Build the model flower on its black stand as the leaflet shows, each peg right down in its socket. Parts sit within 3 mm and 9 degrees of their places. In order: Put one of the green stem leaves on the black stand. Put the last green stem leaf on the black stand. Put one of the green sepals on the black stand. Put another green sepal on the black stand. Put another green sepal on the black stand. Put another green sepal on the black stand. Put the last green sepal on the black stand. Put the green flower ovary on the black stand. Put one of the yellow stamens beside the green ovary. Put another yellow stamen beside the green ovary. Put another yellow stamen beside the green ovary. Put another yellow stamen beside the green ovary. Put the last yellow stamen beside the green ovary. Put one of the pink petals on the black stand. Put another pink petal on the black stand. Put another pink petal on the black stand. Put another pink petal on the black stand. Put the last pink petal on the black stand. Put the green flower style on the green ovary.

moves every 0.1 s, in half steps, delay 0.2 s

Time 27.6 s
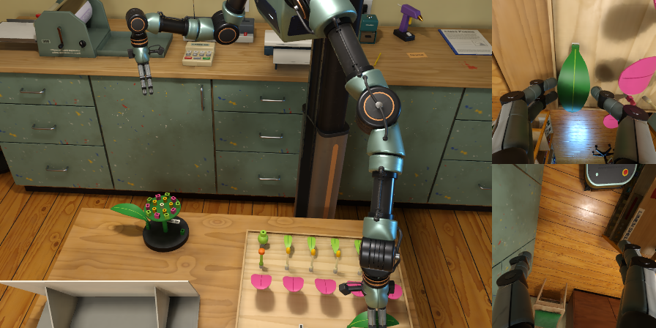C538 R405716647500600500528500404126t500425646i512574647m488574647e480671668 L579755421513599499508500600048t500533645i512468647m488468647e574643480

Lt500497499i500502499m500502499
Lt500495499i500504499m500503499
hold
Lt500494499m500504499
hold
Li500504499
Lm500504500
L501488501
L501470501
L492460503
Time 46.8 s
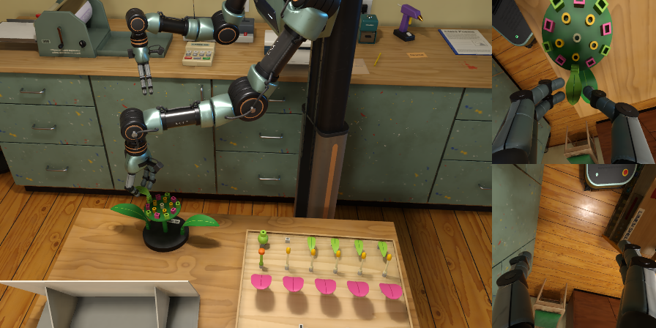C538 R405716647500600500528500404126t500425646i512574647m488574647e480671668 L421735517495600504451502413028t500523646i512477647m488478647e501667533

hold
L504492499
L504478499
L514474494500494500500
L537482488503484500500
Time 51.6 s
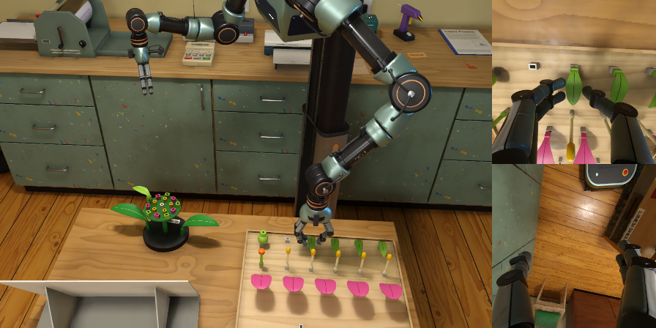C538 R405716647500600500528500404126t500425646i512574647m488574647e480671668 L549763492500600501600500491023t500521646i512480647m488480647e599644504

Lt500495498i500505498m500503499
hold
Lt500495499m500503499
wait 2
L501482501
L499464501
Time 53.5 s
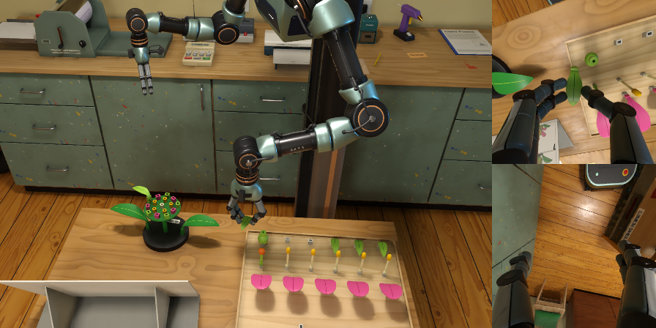C538 R405716647500600500528500404126t500425646i512574647m488574647e480671668 L496741492500600499592500460020t500519645i512482647m488483646e576663505

L369462503499524501500
L369458506499524499500
L370458507499522499500
L370460507497522500500
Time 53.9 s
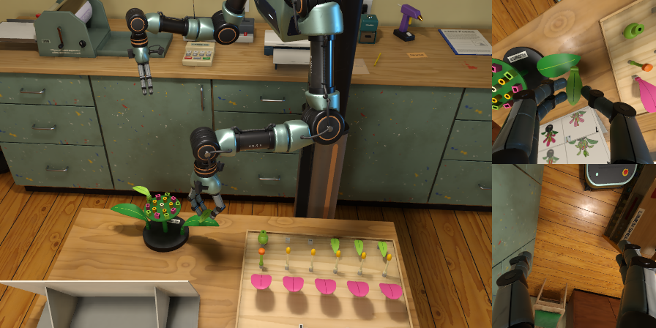C538 R405716647500600500528500404126t500425646i512574647m488574647e480671668 L468734493498600499584501445020t500519645i512482647m488483646e550674513

L370466507496520501500
L370472510494520503500
L386486512494518503500
L405500514494516503500
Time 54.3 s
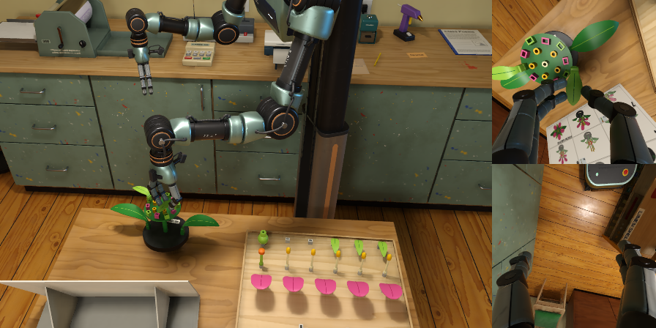C538 R405716647500600500528500404126t500425646i512574647m488574647e480671668 L441727494498600497574499433020t500519645i512482647m488483646e521673520

L445514511496510501500
L479520505
L500516500
hold
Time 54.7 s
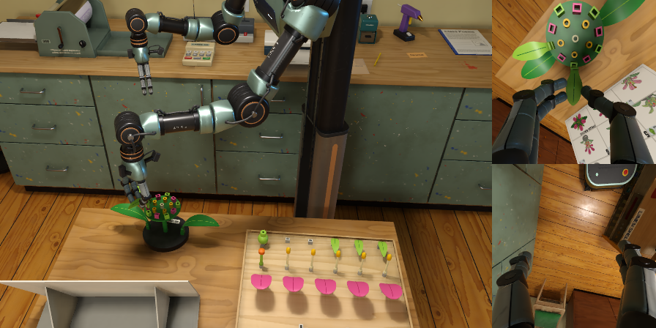C538 R404716647500600500528500404126t500425646i512574647m488574647e480671668 L423728496498600495567497426020t500519645i512482647m488483646e502665523

hold
hold
hold
hold
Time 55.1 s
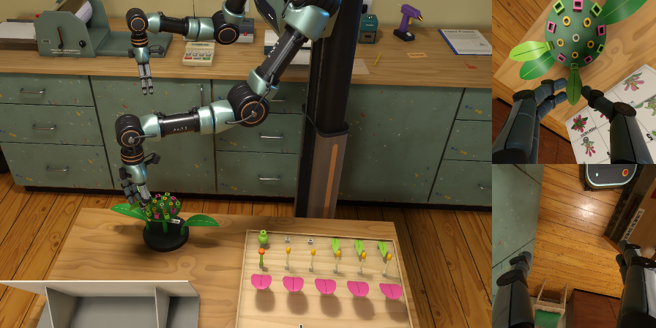C538 R405716647500600500528500404126t500425646i512574647m488574647e480671668 L423730496497600495567498426020t500519645i512482647m488483646e501665523

hold
hold
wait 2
L503502500
L503506500497502500500
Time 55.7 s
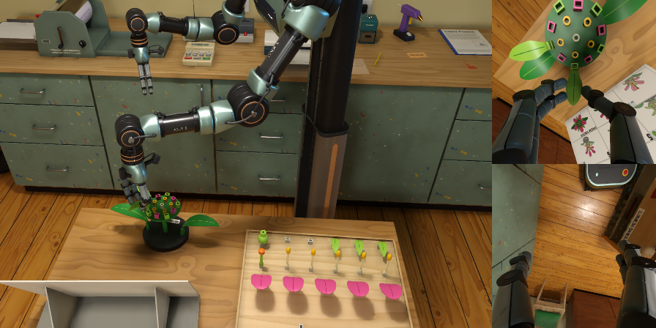C538 R405716647500600500528500404126t500425646i512574647m488574647e480671668 L423730496497600494567498426020t500519645i512482647m488483646e501665523

L503506500
L503506500
L503508500
L503508500
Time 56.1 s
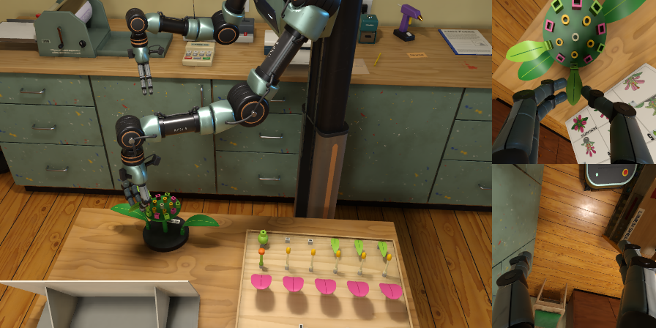C538 R405716647500600500528500404126t500425646i512574647m488574647e480671668 L423731496497600493567497426020t500519645i512482647m488483646e501665524

L503508500
L503508500
L504508501
L503506503
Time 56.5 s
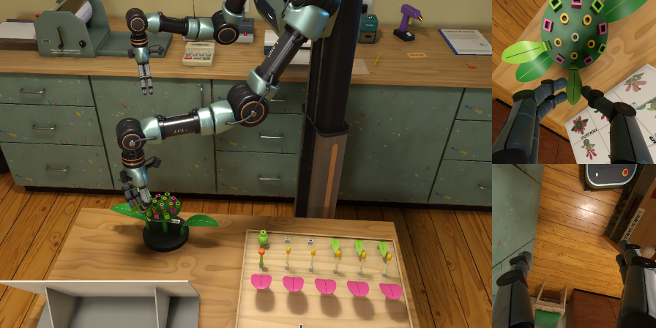C538 R405716647500600500528500404126t500425646i512574647m488574647e480671668 L424733496497600493567497426020t500519645i512482647m488483646e501665524

L501504501
L503500500
hold
hold
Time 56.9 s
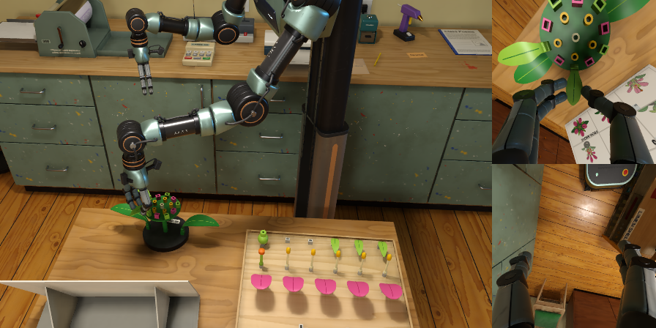C538 R405716647500600500528500404126t500425646i512574647m488574647e480671668 L423735496497600493567497426020t500519645i512482647m488483646e501665524

Lt500496499i500504499m500502500
Lt500499500i500501500m500501500
Lt500501500i500499500m500499500
Lt500502500i500498500m500498500
Lt500503500i500496500m500496500
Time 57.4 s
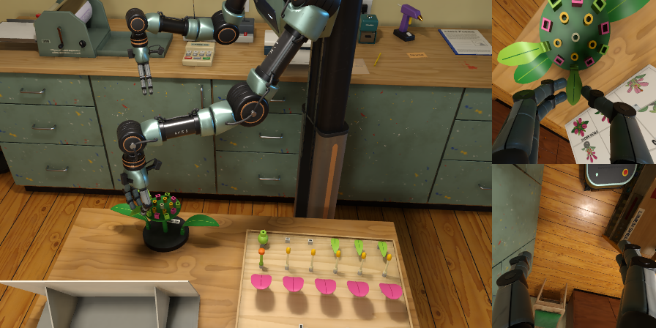C538 R405716647500600500528500404126t500425646i512574647m488574647e480671668 L424735496497600493567497426021t500519646i512481647m488482646e501665524

Lt500504500i500495500m500495500
Lt500504500
Lm500497500
hold
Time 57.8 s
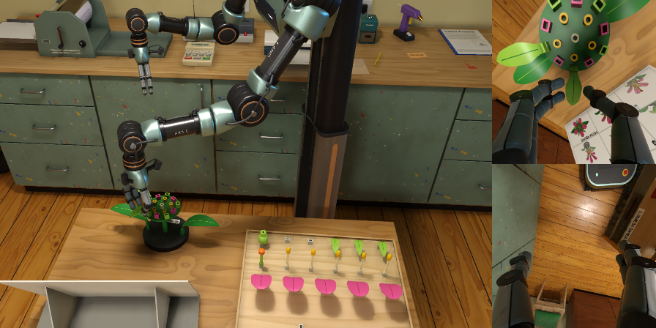C538 R405716647500600500528500404126t500425646i512574647m488574647e480671668 L424735496497600493567497426031t500524646i512476647m488477646e501665524

Lt500501500
L501496501
L501484501
L507472498
L531470488503496500500
L559480477503494500500
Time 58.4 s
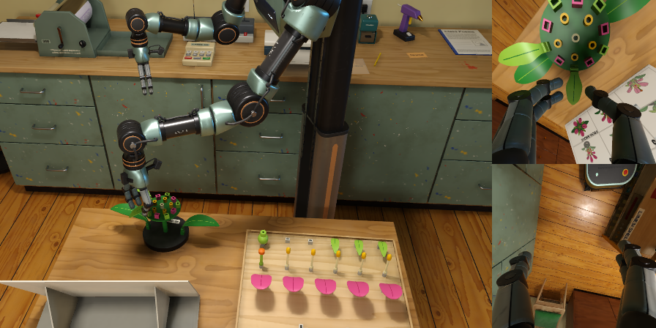C538 R405716647500600500528500404126t500425646i512574647m488574647e480671668 L424733496497600493567497426033t500525646i512476647m488476646e502666524

L590500465503492500500
L614518457504490499500
L625528454504490499500
L627534453503490500500
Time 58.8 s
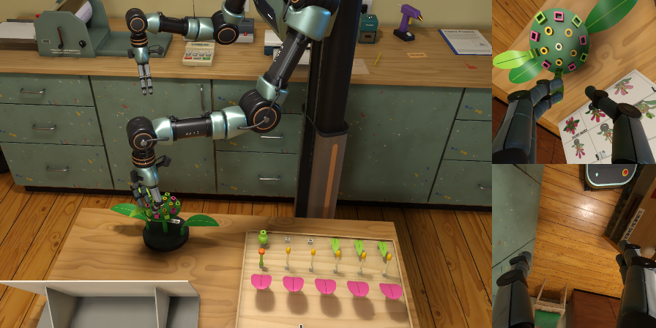C538 R404716647500600500528500404126t500425646i512574647m488574647e480671668 L434730492497600495570498428033t500526646i512476647m488476647e512670521

L624534456503490500500
L620532460501490499500
L615532462501492499500
L600530466
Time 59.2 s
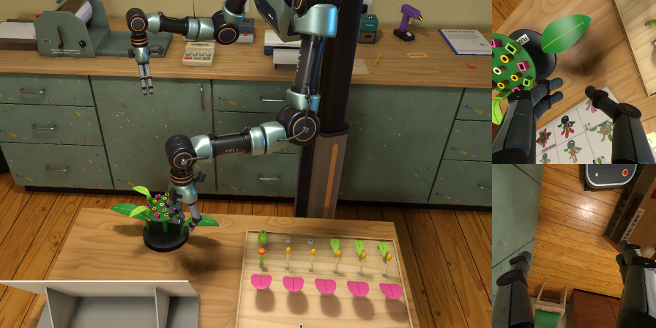C538 R405716647500600500528500404126t500425646i512574647m488574647e480671668 L460737483498600497575500434033t500526646i512476647m488476646e537673511

L577522475501498499500
L548512485
L523506494
hold
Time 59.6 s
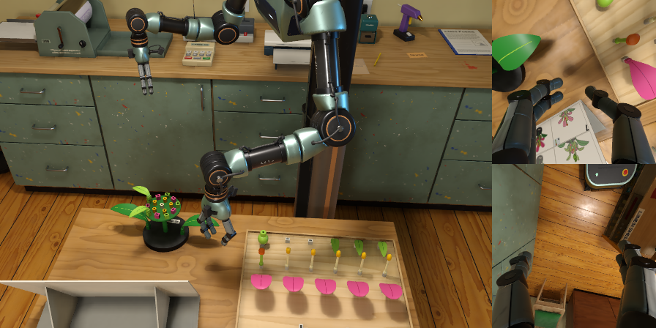C538 R405716647500600500528500404126t500425646i512574647m488574647e480671668 L481743476499600497577499436033t500526646i512476647m488476646e556668502

L501498501
hold
B500499501
B498491507
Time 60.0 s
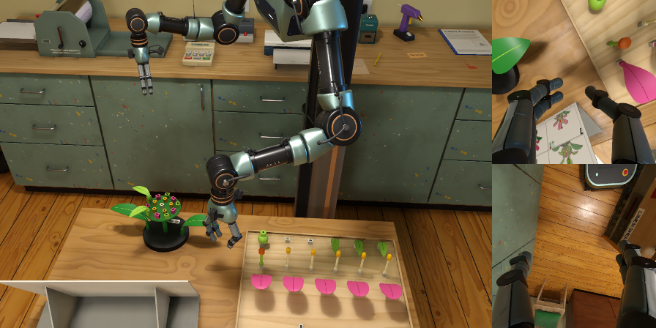C538 R404716647500600500528500404126t500425646i512574647m488574647e480671668 L484744475499600498577499437033t500526646i512476647m488476646e558667501

B495477517
B492462528
L502492513497500500500 B490451537
B489446540
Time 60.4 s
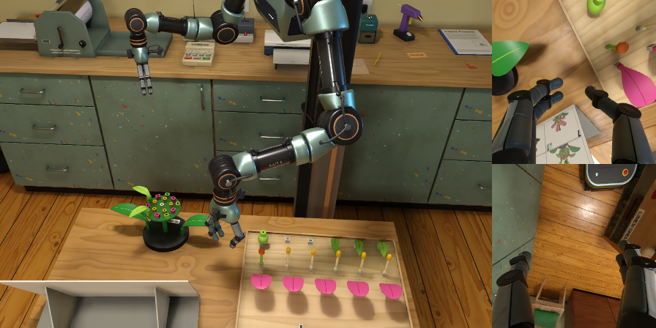C538 R404715646500600501530501405126t500425646i512574647m488574647e478671670 L486745476499600498579500438033t500526646i512476647m488476646e560667505

B489446539
B490455534
B493469525
B497486512
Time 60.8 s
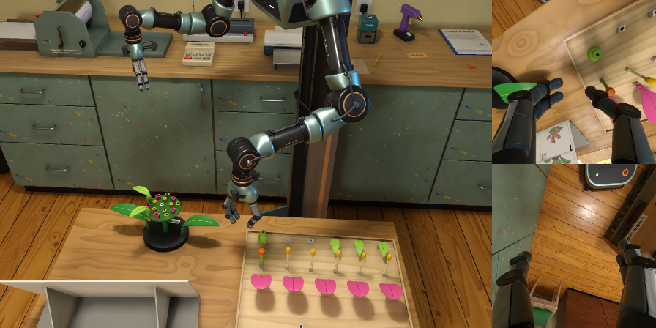C538 R397716655500600500540500408126t500425646i512574647m488574647e469671685 L498743495499600497585499447033t500526646i512476647m488476646e568667530

hold
hold
hold
hold
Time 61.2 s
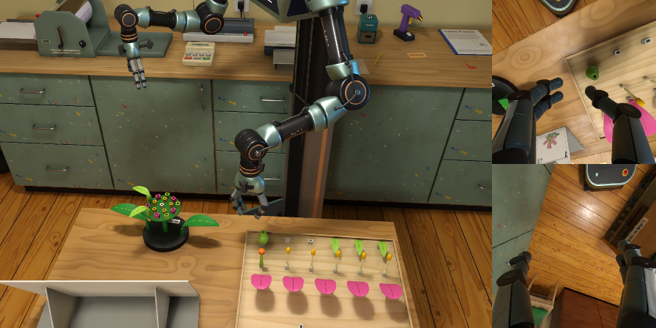C538 R394716656500600500544500410126t500425646i512574647m488574647e465671689 L502744500500600497587499451033t500526646i512476647m488476646e571667539

hold
hold
hold
hold
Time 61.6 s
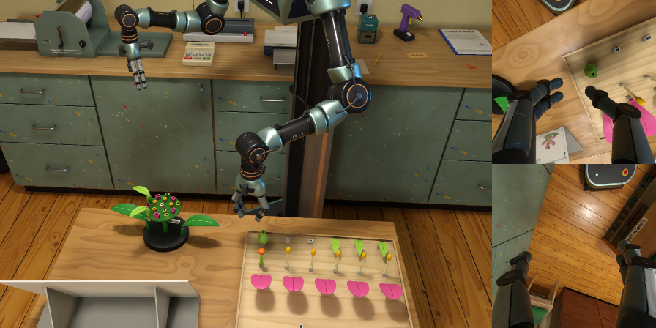C538 R394716656500600500544500410126t500425646i512574647m488574647e465671690 L503744500499600497587499451033t500526646i512476647m488476646e571667539

hold
hold
L514500500500498500500
L530504498500494500500
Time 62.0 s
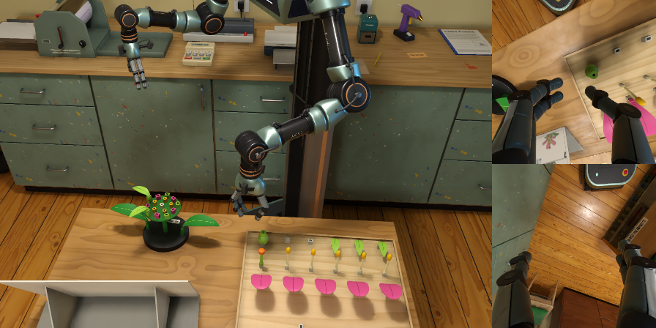C538 R394716656500600500544500410126t500425646i512574647m488574647e465671690 L503744500500600497587499451033t500526646i512476647m488476646e571667539

L558510492501490501500
L582516485503486500500
L606522480503480500500
L619524479503478500500
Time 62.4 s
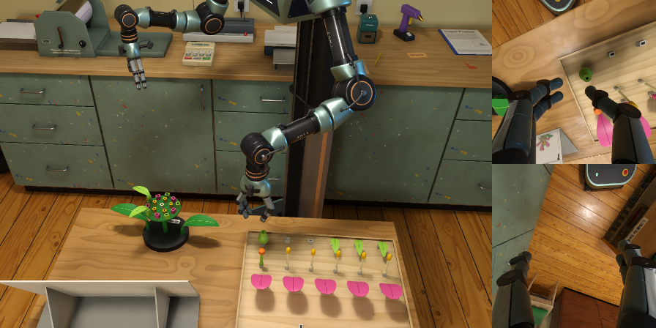C538 R394716656500600500544500410126t500425646i512574647m488574647e465671690 L511746499500600498590499456033t500526646i512476647m488476646e579662536

L621524479503478500500
L620522480503476500500
L621520481503476500500
L619518484501478499500
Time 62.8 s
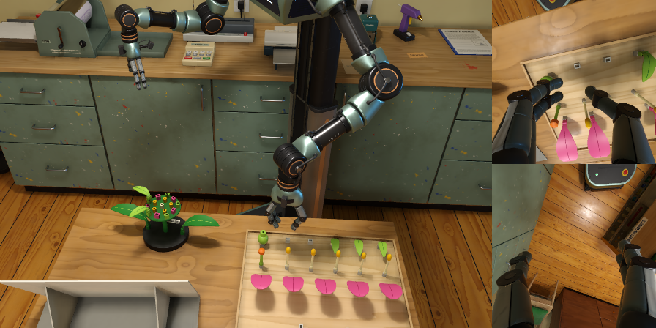C538 R394716656500600500544500410126t500425646i512574647m488574647e465671690 L531751495500600500595500468033t500526646i512476647m488476646e590652531

L607516484500480500500
L597514486500482500500
L569508492500488500500
L542504497500492500500
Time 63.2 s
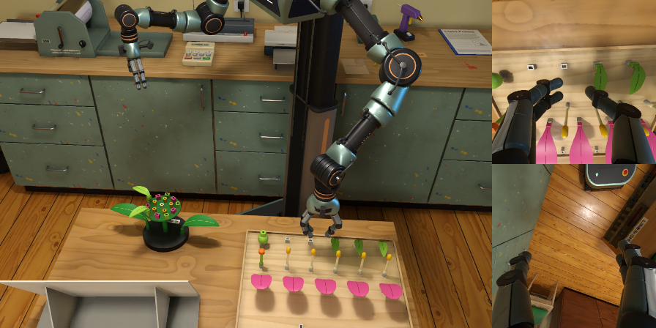C538 R394716656500600500544500410126t500425646i512574647m488574647e465671690 L556755491500600501599500485033t500526646i512476647m488476646e599640527

L520500500
hold
hold
hold
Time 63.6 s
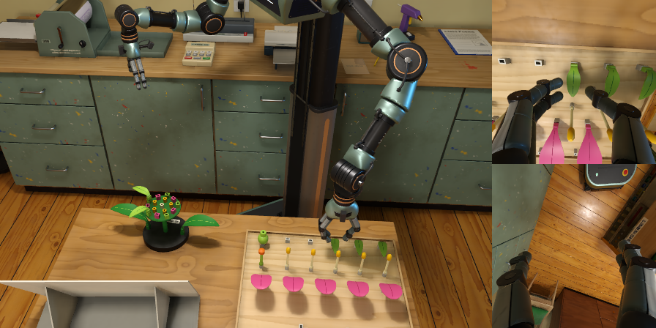C538 R394716656500600500544500410126t500425646i512574647m488574647e465671689 L566757490500600501600500491033t500526646i512476647m488476646e601637527

hold
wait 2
L501498504
hold
hold
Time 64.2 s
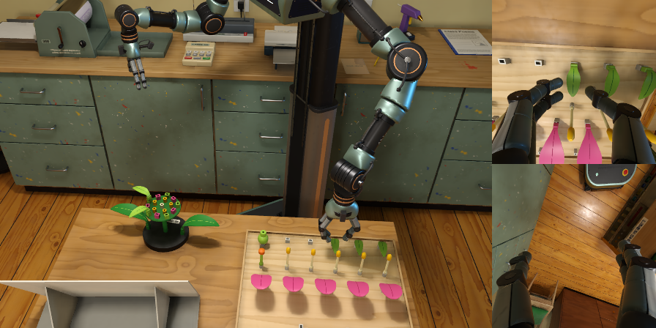C538 R394716656500600500544500410126t500425646i512574647m488574647e465671690 L566756490500600501600500491033t500526646i512476647m488476646e601637526

hold
L500508503
L500518503
L500524503
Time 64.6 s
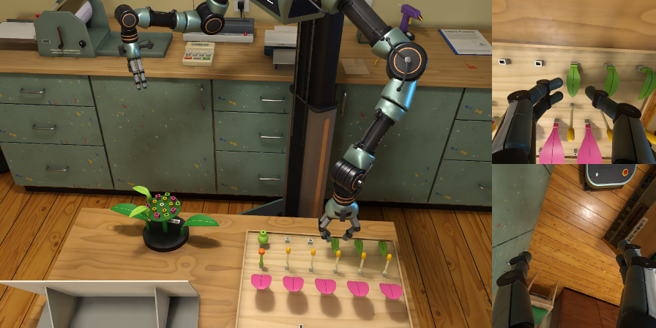C538 R394716656500600500544500410126t500425646i512574647m488574647e465671690 L566757490500600501600500491033t500526646i512476647m488476646e601638527

L500522503497500500500
L500516503
L500510503
hold
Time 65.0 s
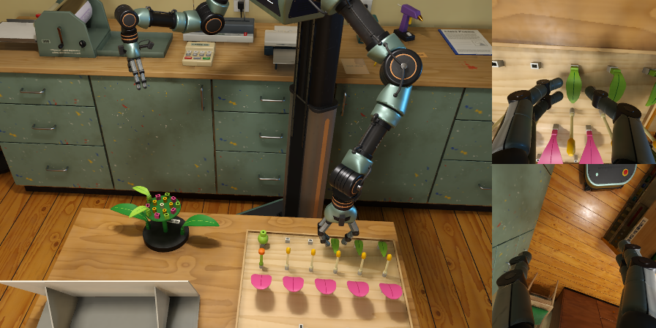C538 R394716656500600500544500410126t500425646i512574647m488574647e465671690 L566762490500600501600500491033t500526646i512476647m488476646e600643530

hold
hold
Lt500495500i500506500m500505500
hold
Lt500495500m500505500
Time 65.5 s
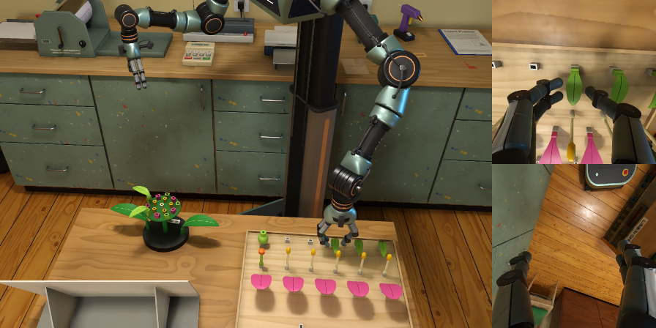C538 R394716656500600500544500410126t500425646i512574647m488574647e465671690 L566763490500600500600500491033t500525646i512476647m488476646e599644531

Lt500495500i500506500m500505500
Lt500497500i500502500m500502500
Lt500496499i500503499
Lt500495498i500504498m500503499
hold
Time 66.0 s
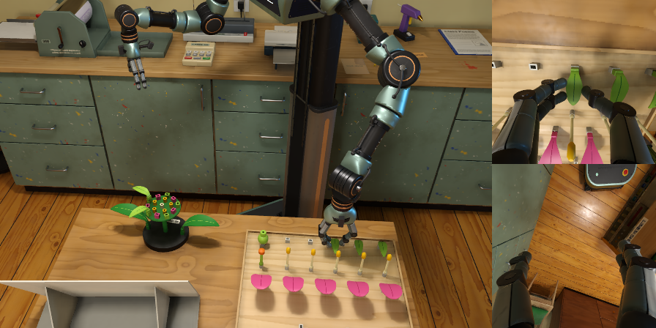C538 R394716656500600500544500410126t500425646i512574647m488574647e465671690 L566763490500600500600500491021t500520646i512482647m488482647e599644531

Lt500494498i500506499m500505499
Li500506498
hold
Li500506498
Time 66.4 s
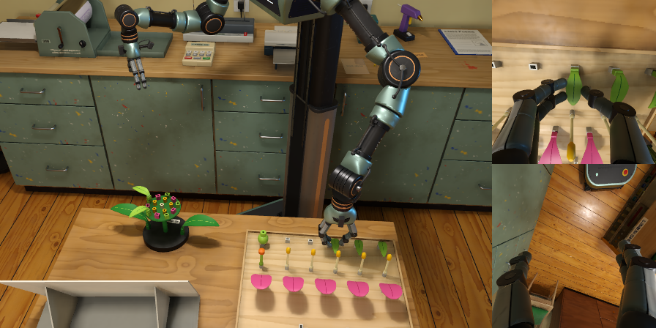C538 R394716656500600500544500410126t500425646i512574647m488574647e465671690 L566763490500600500600500491020t500519645i512482647m488483647e599644531

hold
L501488501
L501472501
L494464503501496501500
L483468509503488500500
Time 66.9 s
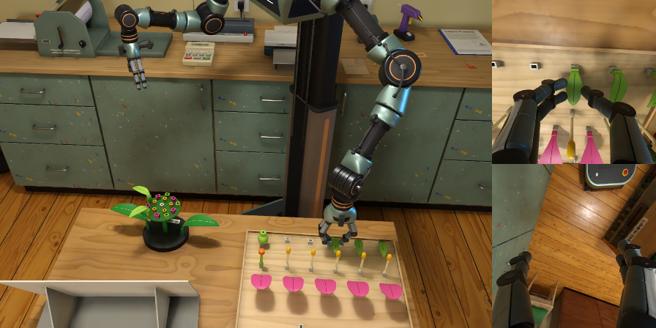C538 R394716656500600500544500410126t500425646i512574647m488574647e465671690 L566761490500600500600500491019t500519646i512482647m488483647e599643531

L458472515504472499500
L425472522506450497500
L399470527504430496500
L384470530503420494500
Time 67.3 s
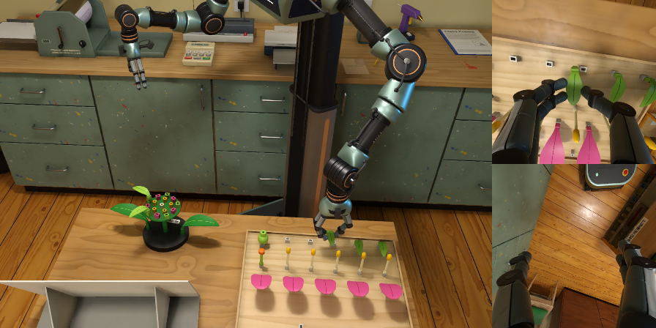C538 R394716656500600500544500410126t500425646i512574647m488574647e465671689 L560755492500600502600499506019t500519646i512482647m488483647e601638527

L379468530501416493500
L376468533500414494500
L380470534500418497500
L379474536500418497500
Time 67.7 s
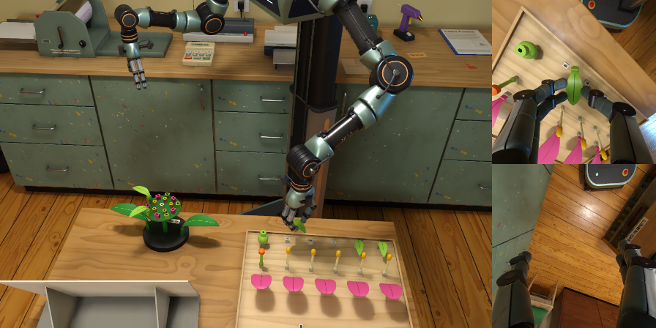C538 R394716656500600500544500410126t500425646i512574647m488574647e465671689 L535749498503600505580495560019t500519646i512482647m488483647e594647529

L375472537500414497500
L376470536501412496500
L379466533501412496500
L380462534501414496500
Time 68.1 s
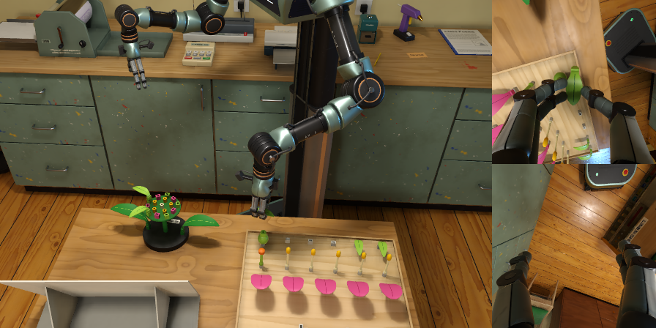C538 R394716656500600500544500410126t500425646i512574647m488574647e465671690 L509743505501600506531493595019t500519646i512482647m488483647e579662536

L383460537500416494500
L382458538498418493500
L380458540498418493500
L382462538498418493500
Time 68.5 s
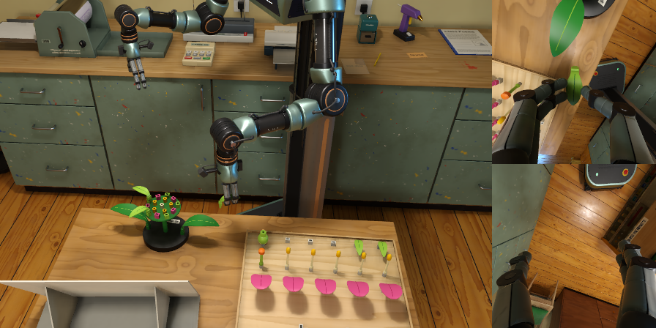C538 R394716656500600500544500410126t500425646i512574647m488574647e465671690 L483736512501600508469493595019t500519646i512482647m488483647e557672544

L380466537498414493500
L380470537498412493500
L390480535498418493500
L410490532497432494500
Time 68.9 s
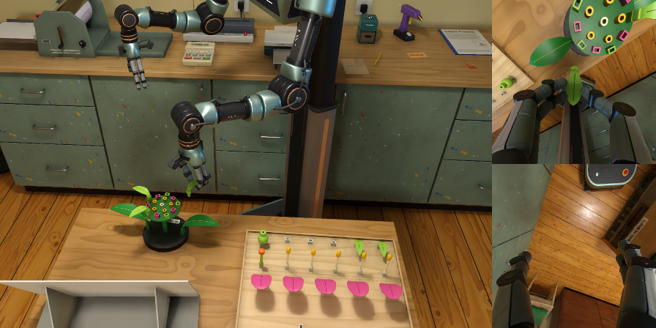C538 R394716656500600500544500410126t500425646i512574647m488574647e465671690 L458728520502600508421497561019t500519646i512482647m488483647e531673552

L440502525497454497500
L472514512497478500500
L494516503499492501500
hold
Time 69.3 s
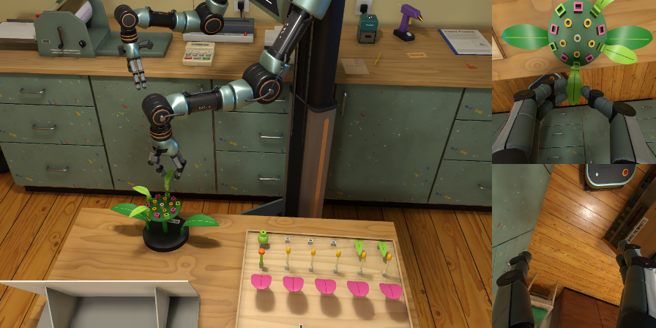C538 R394716656500600500544500410126t500425646i512574647m488574647e465671690 L440728526502600507402501522019t500519646i512482647m488483647e511667556

hold
hold
hold
hold
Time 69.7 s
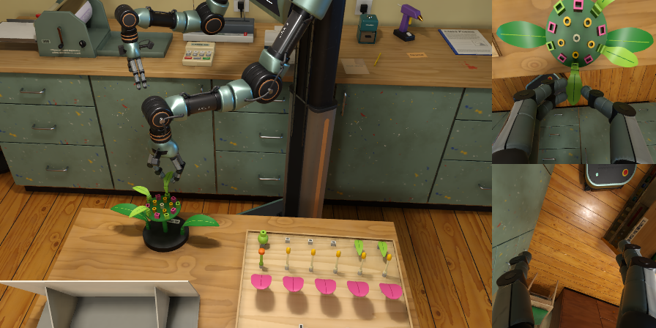C538 R394716656500600500544500410126t500425646i512574647m488574647e465671690 L440729526502600507402500521019t500519646i512482647m488483647e511667557

hold
L504498499
hold
hold
hold
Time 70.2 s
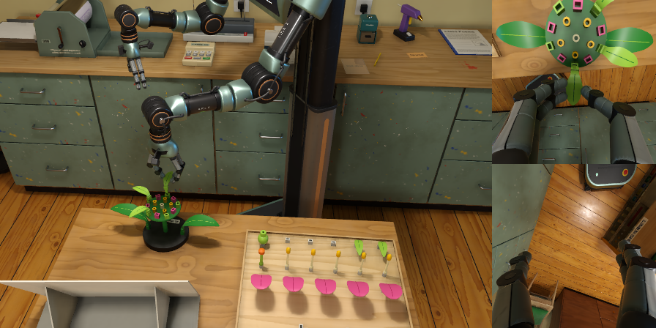C538 R394716656500600500544500410126t500425646i512574647m488574647e465671690 L440729525502600507402500521019t500519646i512482647m488483647e511667556

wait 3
L501500501
L501504501
L501506501
L501506501
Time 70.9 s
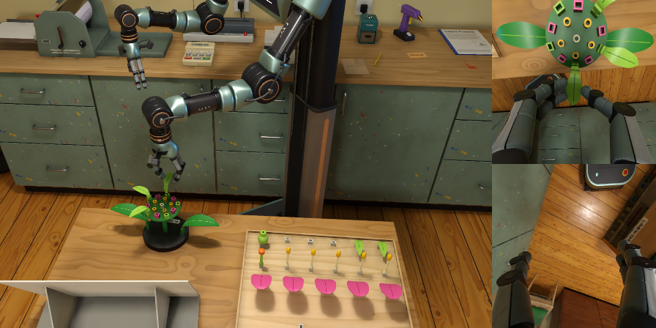C538 R394716656500600500544500410126t500425646i512574647m488574647e465671690 L440730526502600507402500521019t500519646i512482647m488483647e511667556

L501508501
L503508500
L503508500
L503508500
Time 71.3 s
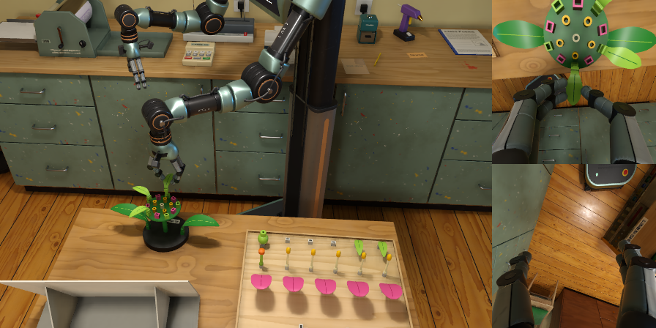C538 R394716656500600500544500410126t500425646i512574647m488574647e465671690 L440732526502600507402501521019t500519646i512482647m488483647e511667556

L503510500
L501508499
L501506499
hold
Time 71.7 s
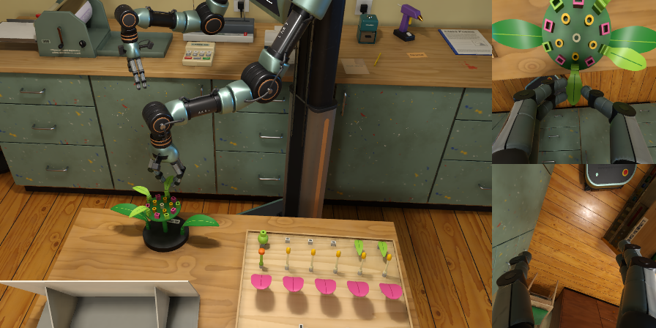C538 R394716656500600500544500410126t500425646i512574647m488574647e465671690 L440734526502600507402500521019t500519646i512482647m488483647e511666556

L503498500
Li500505499m500505498
hold
hold
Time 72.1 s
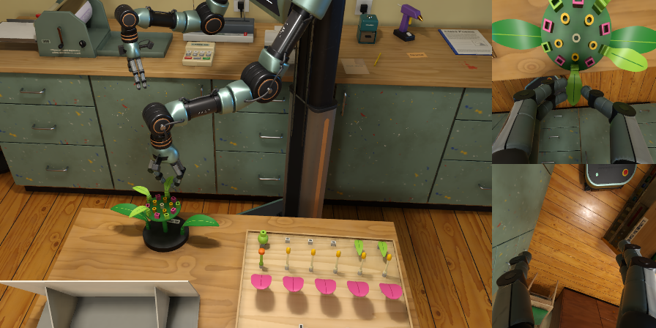C538 R394716656500600500544500410126t500425646i512574647m488574647e465671690 L440734526502600507402500521019t500519646i512482647m488483647e511666556

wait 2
Li500504499m500504499
Lt500498499i500502499m500502499
Lt500501500i500499500m500499500
Lt500502500i500498500m500498500
Lt500503500i500497500m500497500
